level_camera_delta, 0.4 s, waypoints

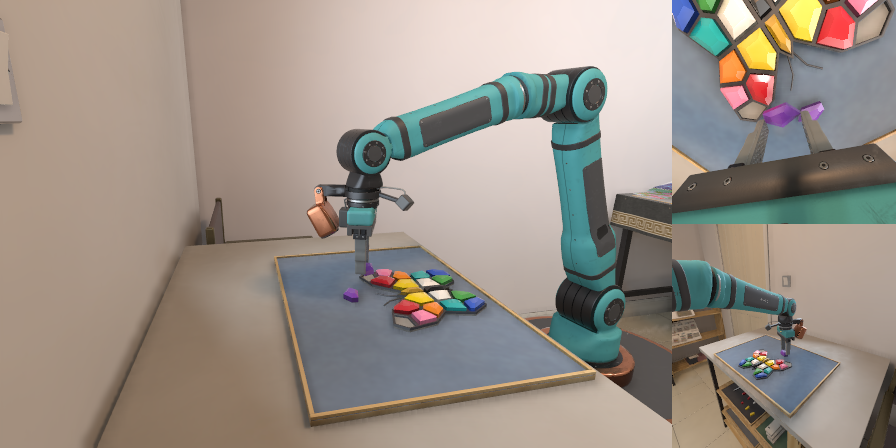R 52 289 773, 0 100 0, -17 0 -99, 46. Camera 355, 0 26 97, 100 0 0

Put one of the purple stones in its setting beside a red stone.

R510516550501483500490
